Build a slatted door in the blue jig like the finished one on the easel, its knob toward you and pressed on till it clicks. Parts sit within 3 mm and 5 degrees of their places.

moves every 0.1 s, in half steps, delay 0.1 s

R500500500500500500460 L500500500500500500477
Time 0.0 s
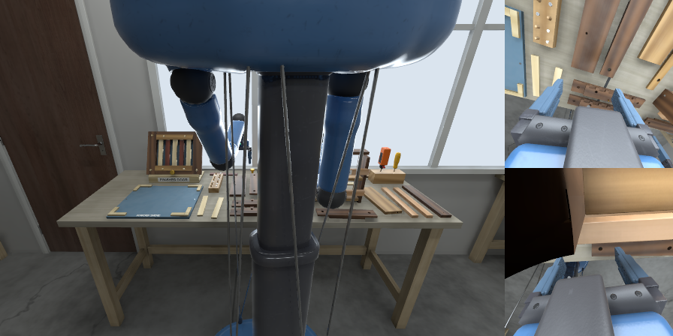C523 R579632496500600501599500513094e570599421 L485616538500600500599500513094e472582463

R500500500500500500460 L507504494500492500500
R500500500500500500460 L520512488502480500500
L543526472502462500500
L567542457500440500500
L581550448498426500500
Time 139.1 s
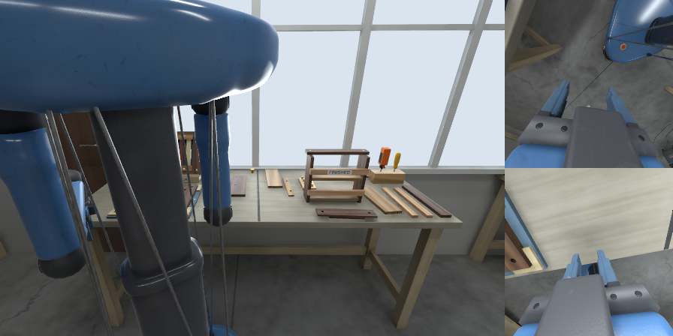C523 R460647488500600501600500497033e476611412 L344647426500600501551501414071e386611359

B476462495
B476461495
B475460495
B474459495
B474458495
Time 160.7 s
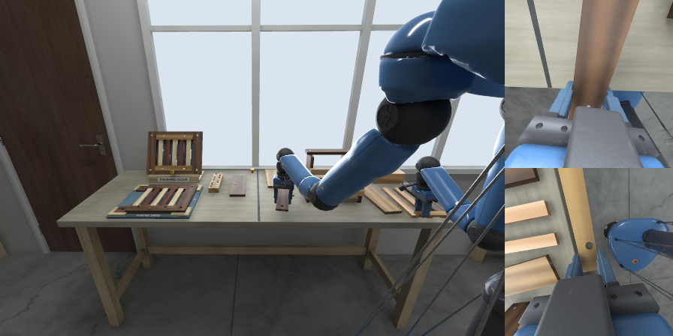C523 R686646461517599500501500400031e675611385 L536645484499600499599500485056e559593408

B518534505
B521538505
B524541505
B526546506
B527549507
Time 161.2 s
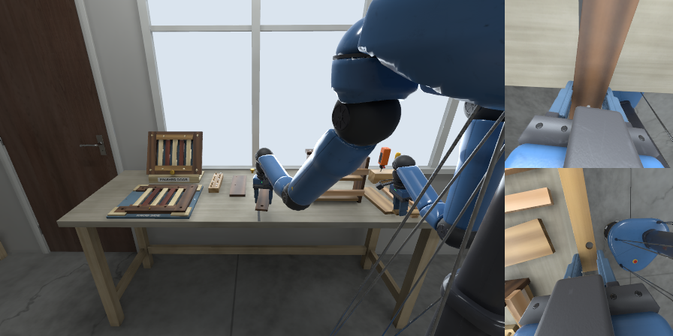C523 R662645464517598501503500400031e652611388 L512645485500600500599500487056e536593409

B529553508
B531556508
B532558508
B533560508
B534562508
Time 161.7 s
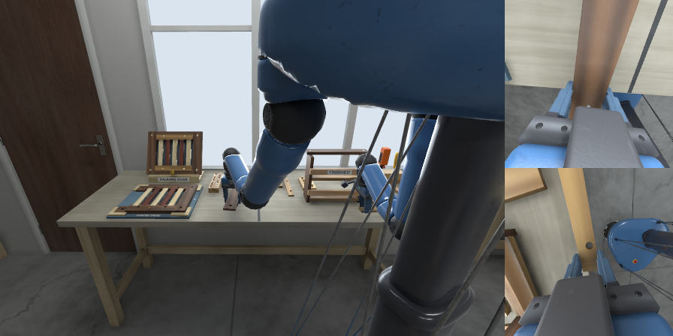C523 R625645469518598501506500400031e618611392 L475645485500600500599500490056e501593410

B535563508
B535563509
B535563509
B535563509
B535563509
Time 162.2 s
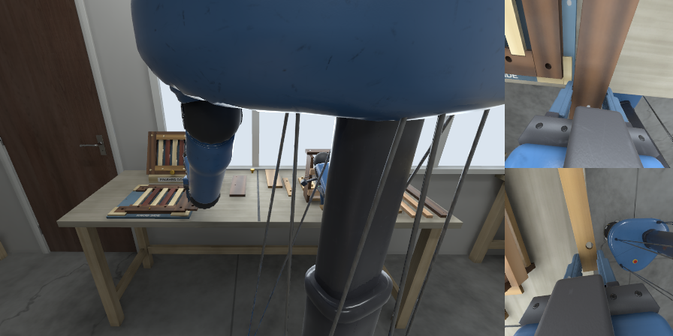C523 R582645474518598502509500400031e578611397 L431645485500600500600500493056e460593410

B534561508
B533559508
B532557508
B530554508
B528551507
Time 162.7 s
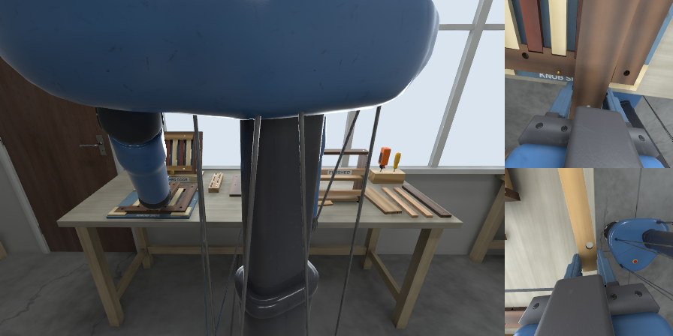C523 R540645477518598502513500401031e538611400 L389645483500600500600500496056e420593409

B527548506
B525544506
B523540506
B520536505
B517531504
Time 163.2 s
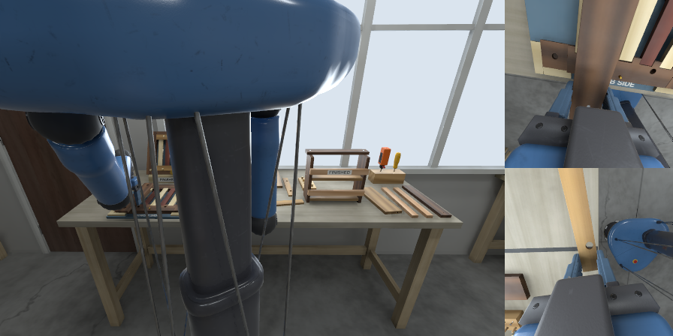C523 R511645478518598503515500401031e508611401 L359645481500600500600500498056e390593408

B514526503
B512521503
B509515502
B506510502
hold
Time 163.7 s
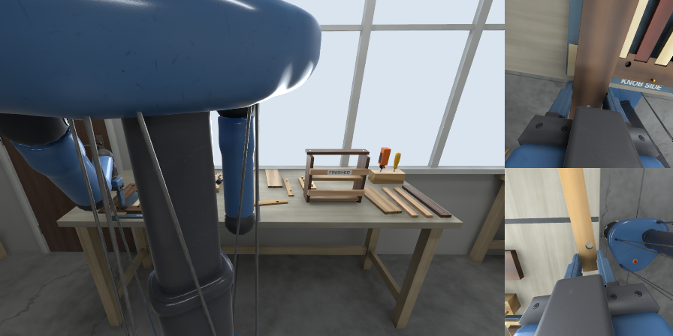C523 R491645479518598503516500401031e492611401 L340645479500600500600500500056e374593407

B503500500
B509495500
B517490500
B524486500
B529484500
